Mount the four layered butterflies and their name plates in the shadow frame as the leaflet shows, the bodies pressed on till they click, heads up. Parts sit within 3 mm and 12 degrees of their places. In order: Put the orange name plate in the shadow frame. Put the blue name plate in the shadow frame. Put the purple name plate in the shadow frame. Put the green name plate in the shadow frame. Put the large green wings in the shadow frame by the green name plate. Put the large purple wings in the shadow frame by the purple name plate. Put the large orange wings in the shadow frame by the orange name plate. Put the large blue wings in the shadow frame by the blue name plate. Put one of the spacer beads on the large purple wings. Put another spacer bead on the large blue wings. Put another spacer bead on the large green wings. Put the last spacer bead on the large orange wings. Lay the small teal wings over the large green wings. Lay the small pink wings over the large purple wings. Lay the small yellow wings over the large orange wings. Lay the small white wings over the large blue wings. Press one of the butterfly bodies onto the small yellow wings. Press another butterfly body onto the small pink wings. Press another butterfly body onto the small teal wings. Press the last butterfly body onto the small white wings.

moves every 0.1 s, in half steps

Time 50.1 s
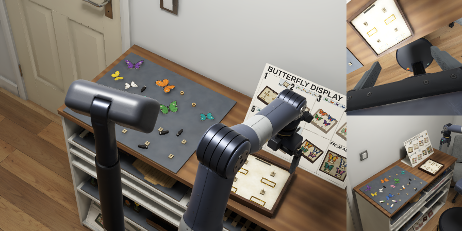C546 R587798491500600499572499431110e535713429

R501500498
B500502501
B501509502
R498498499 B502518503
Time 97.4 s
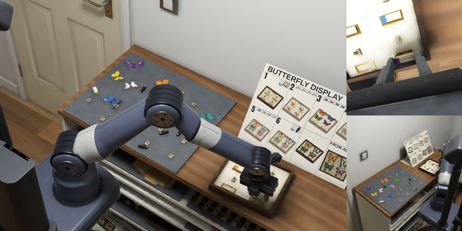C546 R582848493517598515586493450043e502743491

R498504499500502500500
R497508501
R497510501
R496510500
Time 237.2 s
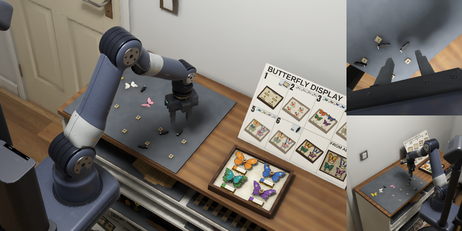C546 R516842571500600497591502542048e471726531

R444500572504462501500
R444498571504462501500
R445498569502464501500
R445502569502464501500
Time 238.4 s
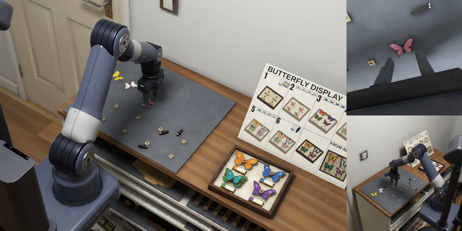C546 R490852606500600499554500584048e461734552

hold
hold
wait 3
R503498497
hold
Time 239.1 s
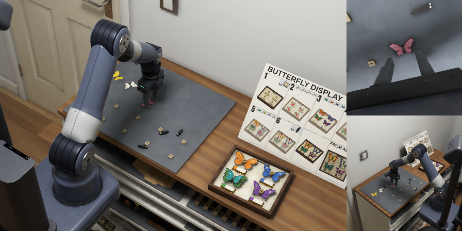C546 R490852606500600500554500584048e461734552

R501498496
hold
hold
R500508500
R499516502
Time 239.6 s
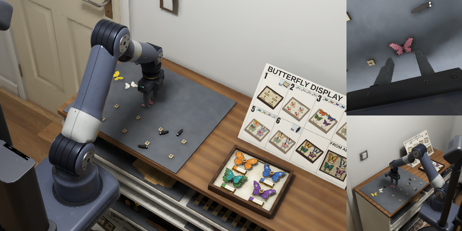C546 R491853606500600500554500584048e462735552

R499522502
R500526500
R499520497
R499512497
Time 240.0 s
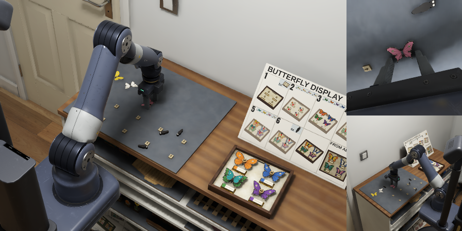C546 R490858607500600500554500584048e463737555

hold
hold
R501498498502500501497
hold
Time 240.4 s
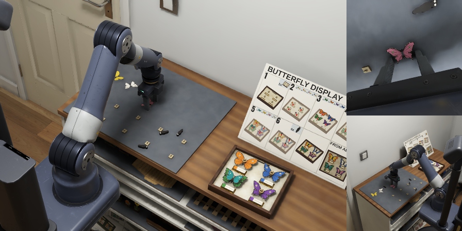C546 R490859606500600500554500584048e463738555

R501500498500500500497
hold
R501498498500500500497
hold
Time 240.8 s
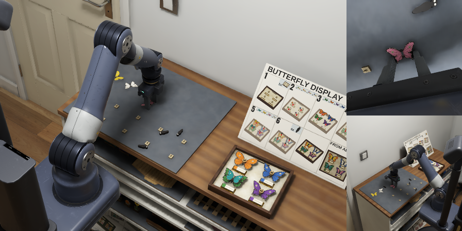C546 R490859606500600500554500584040e463738555

R499498497500500500497
hold
R501498498500500500497
R501498498
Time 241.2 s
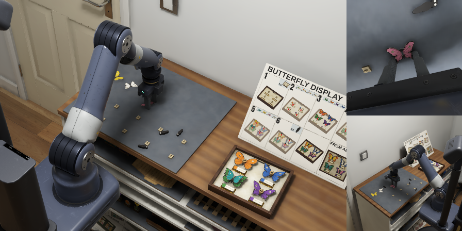C546 R490858606500600500554500584037e463738555

R501500498500500500497
R499500497500500500497
R499498497500500500497
R499498497500500500497
R501498498500500500497
R501498498500500500497
R501490498502500501497
R501476498502500501497
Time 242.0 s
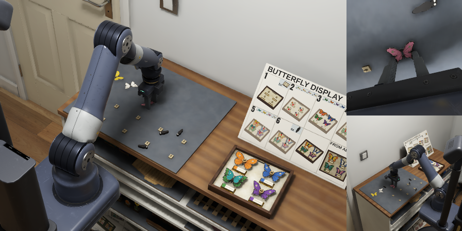C546 R490858606500600500554500584036e463737555

R506458490500502500497
R517444479500504500497
R536446456500512500497
R555452438500520500497
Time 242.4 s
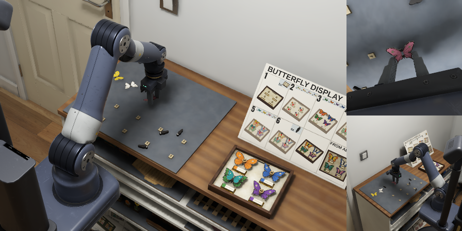C546 R495847602500600500558500582036e462731547

R564466424500528500497
R567478421498532499497
R570490420498534499497
R570496420498536499497
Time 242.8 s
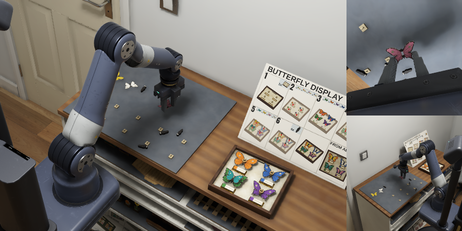C546 R509842585500600500575500566036e467727537

R571498418500536500497
R570498420500536500497
R570498420498536499500
R570498420498534499497
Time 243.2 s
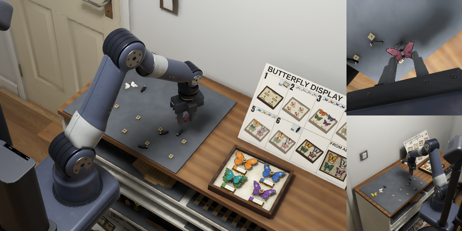C546 R525842567499600500591501542036e474727529

R570500420498534499497
R571500418498536499500
R570498420498536499500
R570498420498534499500
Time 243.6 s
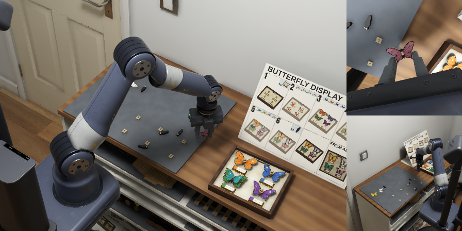C546 R540842549499600499599501517036e482729522

R570500420498534499500
R569500422500536500500
R568500419500536500500
R568498419499534497500
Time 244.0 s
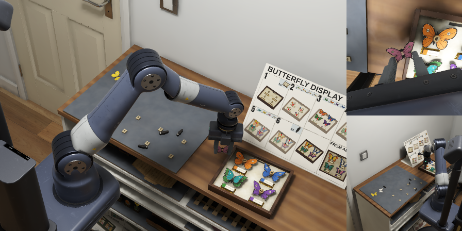C546 R556842531498600499599501489036e491733514

R569498422499534497500
R569500422498536499500
R570502420498536499500
R569504422498532499500
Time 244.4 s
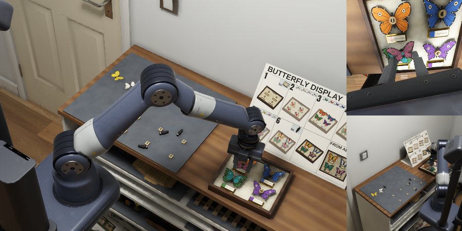C546 R571842514499600499593501463036e499740506

R563508428498526499500
R555514436498518499500
R537522454501510498500
R522524472501504498500
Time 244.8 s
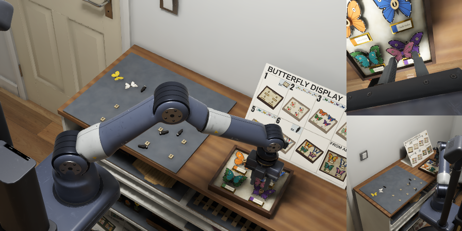C546 R583846500498600499586501450036e508749500

R510518487
R503512497
R500508500
hold
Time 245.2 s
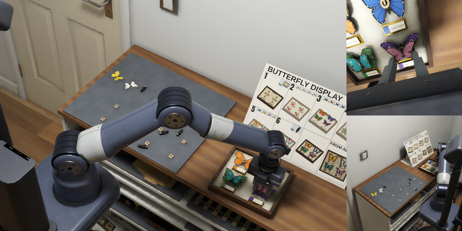C546 R585849498499600498586500449036e509752499

hold
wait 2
R497498501
R495498502
hold
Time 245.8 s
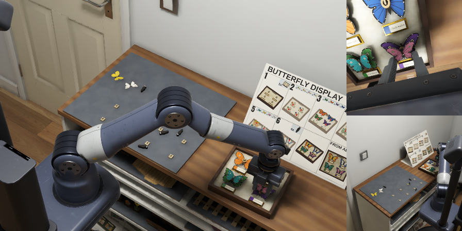C546 R584849499499600498586500450036e509752499

R497498501
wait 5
R498500499
R496504499498500499500
R496506499
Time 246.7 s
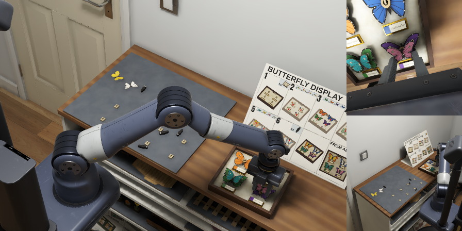C546 R584850498499600498586500450036e509752499

R498504499
R500502500
R500502500
R497504501
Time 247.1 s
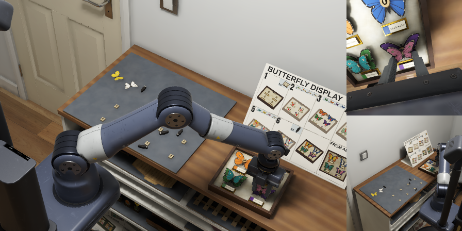C546 R584851498499600498586500450036e510752499

R497506501
R498506499
hold
hold
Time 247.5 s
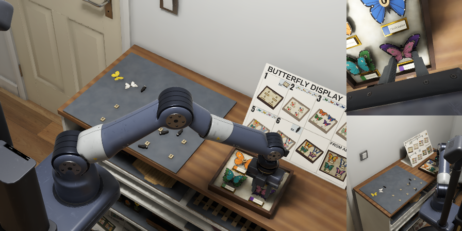C546 R584852499499600498586500450036e510753499

hold
R498498499500500500510
R498498499500500500508
hold
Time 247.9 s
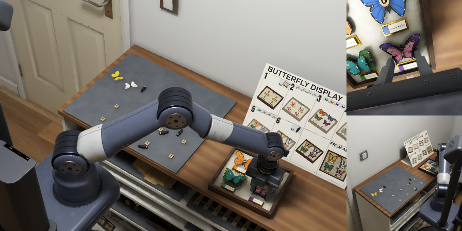C546 R584852498499600498586500450044e510753499

hold
R497494501
R497484501
R490472509500500500512
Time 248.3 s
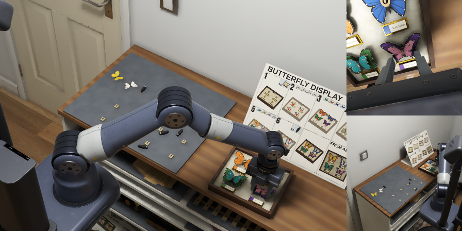C546 R584850499499600498586500450044e509752499

R478462524
R457462543500502500500
R438470564500504500500
R430482574500506500500
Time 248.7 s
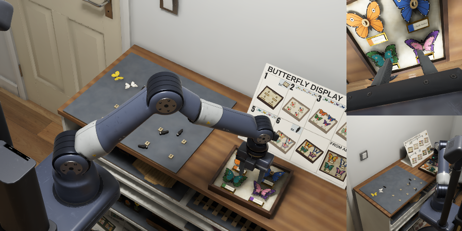C546 R576844508499600498586499448056e502743504

R426488579500506500500
R424494580502508501500
R424496580502508501500
R426498579500508500500
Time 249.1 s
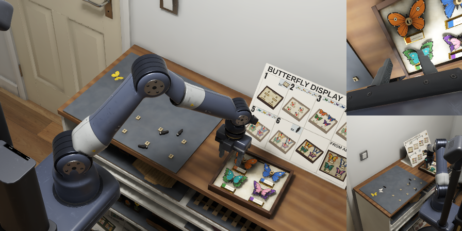C546 R558842527500600498582499443056e492734512

R424498580500510500500
R424500580502510501500
R424500580502508501500
R426498579502508501500
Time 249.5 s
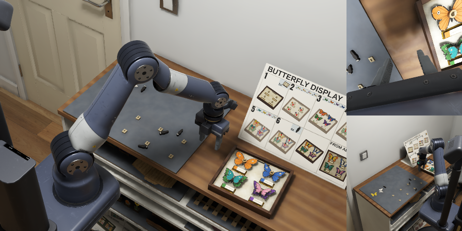C546 R541842545500600498578499437056e483729519

R426498579502508501500
R426500579502508501500
R426498579502510501500
R424498580502510501500
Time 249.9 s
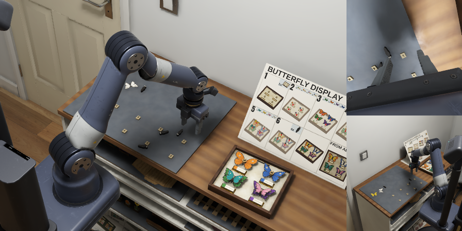C546 R525842563500600498573499432056e475726527

R424500578502508501500
R426500579502508501500
R428498579502508501500
R426498580502508501500
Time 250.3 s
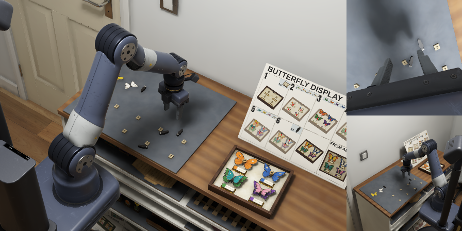C546 R509842581500600499569499427056e468726534

R427500577502510501500
R424500578501510503500
R426500579501508503500
R426498579502508501500
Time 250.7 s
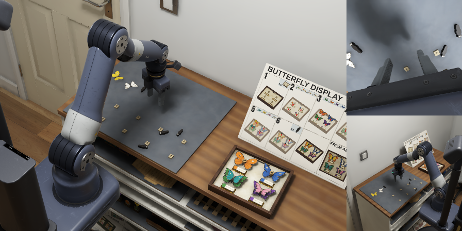C546 R495842597500600499564499423056e461728543

R427498577502508501500
R426498579500508500500
R426498579500508500500
R427500577502508501500
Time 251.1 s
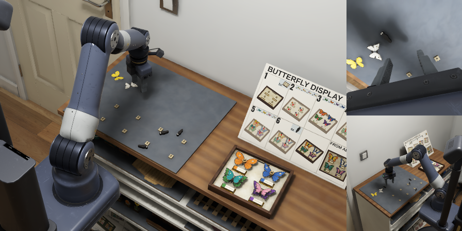C546 R477842617500600499558499419056e454732552

R427500577502510501500
R426500579502510501500
R426502579502508501500
R430510574502506501500
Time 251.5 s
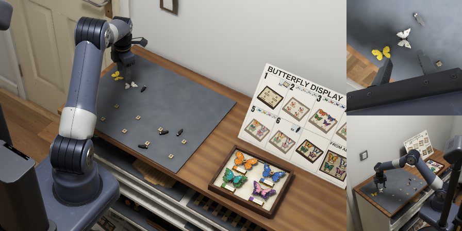C546 R461843635501600499552499415056e447739562

R438522566502504501500
R452530550
R471532530
R487528512
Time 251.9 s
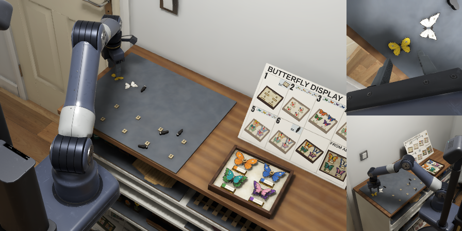C546 R452850644501600499551499414056e442748571

R495520502
R500510500
hold
hold
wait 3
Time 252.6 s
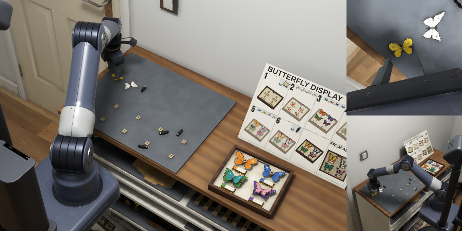C546 R451852645500600500551500414056e442750572

R502498494
hold
hold
hold
R503506499
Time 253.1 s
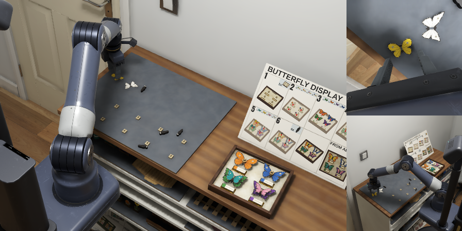C546 R452852645500600500551500414056e442750572

R501514503
R501522503
R500524500
R501520498
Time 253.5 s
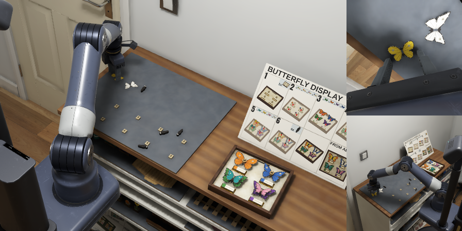C546 R452857645500600500551500414056e442753574

R501512498
hold
hold
R501498496500500500497
